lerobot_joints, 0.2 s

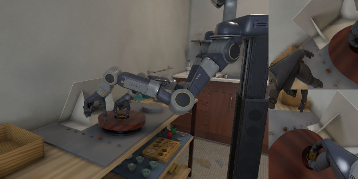R joints -42 43 7 57 -25 -70 36, 569 115 82, -1 1 -100, 100 5 -1, 24, tips 14 27 124, 23 66 125, 6 65 125, -10 41 57, -21 40 52. L joints 37 51 -39 64 43 -70 -20, 641 300 137, 0 0 -100, -95 32 0, 92, tips 15 7 124, 24 -101 126, 6 -101 125, -10 -40 66, -22 -39 60. Torso joints 650. Base. Camera 269 1132 455, 22 -96 -20, -97 -22 1
{"right_j1.pos": -42.2, "right_j2.pos": 43.1, "right_j3.pos": 6.7, "right_j4.pos": 57.3, "right_j5.pos": -24.9, "right_j6.pos": -69.5, "right_j7.pos": 35.6, "right_grip.pos": 25, "right_thumb_x.pos": 13.8, "right_thumb_y.pos": 26.5, "right_thumb_z.pos": 123.8, "right_index_x.pos": 23.3, "right_index_y.pos": 66.4, "right_index_z.pos": 125.1, "right_middle_x.pos": 5.7, "right_middle_y.pos": 65.4, "right_middle_z.pos": 124.6, "right_ring_x.pos": -9.7, "right_ring_y.pos": 40.7, "right_ring_z.pos": 57.5, "right_little_x.pos": -21.4, "right_little_y.pos": 40.4, "right_little_z.pos": 52.4, "left_j1.pos": 36.9, "left_j2.pos": 51.2, "left_j3.pos": -39.1, "left_j4.pos": 63.6, "left_j5.pos": 43.3, "left_j6.pos": -70.5, "left_j7.pos": -20.4, "left_grip.pos": 96, "left_thumb_x.pos": 15.1, "left_thumb_y.pos": 6.6, "left_thumb_z.pos": 124.1, "left_index_x.pos": 23.8, "left_index_y.pos": -100.5, "left_index_z.pos": 125.6, "left_middle_x.pos": 6.0, "left_middle_y.pos": -100.9, "left_middle_z.pos": 125.0, "left_ring_x.pos": -10.0, "left_ring_y.pos": -40.0, "left_ring_z.pos": 65.8, "left_little_x.pos": -21.7, "left_little_y.pos": -39.3, "left_little_z.pos": 59.7, "t1.pos": 650.0, "forward.pos": 0.0, "left.pos": 0.0, "turn_left.pos": 0.0}

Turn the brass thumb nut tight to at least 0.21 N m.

{"right_j1.pos": -44.3, "right_j2.pos": 45.6, "right_j3.pos": 6.6, "right_j4.pos": 53.2, "right_j5.pos": -32.0, "right_j6.pos": -73.0, "right_j7.pos": 49.2, "right_grip.pos": 26, "right_thumb_x.pos": 13.8, "right_thumb_y.pos": 25.5, "right_thumb_z.pos": 123.8, "right_index_x.pos": 23.3, "right_index_y.pos": 67.4, "right_index_z.pos": 125.1, "right_middle_x.pos": 5.8, "right_middle_y.pos": 66.4, "right_middle_z.pos": 124.6, "right_ring_x.pos": -9.7, "right_ring_y.pos": 39.8, "right_ring_z.pos": 58.6, "right_little_x.pos": -21.4, "right_little_y.pos": 39.3, "right_little_z.pos": 53.6, "left_j1.pos": 36.9, "left_j2.pos": 51.3, "left_j3.pos": -39.1, "left_j4.pos": 63.6, "left_j5.pos": 43.3, "left_j6.pos": -70.5, "left_j7.pos": -20.3, "left_grip.pos": 97, "left_thumb_x.pos": 15.0, "left_thumb_y.pos": 6.8, "left_thumb_z.pos": 124.0, "left_index_x.pos": 23.8, "left_index_y.pos": -100.5, "left_index_z.pos": 125.6, "left_middle_x.pos": 6.0, "left_middle_y.pos": -100.6, "left_middle_z.pos": 125.0, "left_ring_x.pos": -10.0, "left_ring_y.pos": -40.7, "left_ring_z.pos": 66.1, "left_little_x.pos": -21.0, "left_little_y.pos": -39.1, "left_little_z.pos": 58.9, "t1.pos": 649.9, "forward.pos": 0.0, "left.pos": 0.0, "turn_left.pos": 0.0}
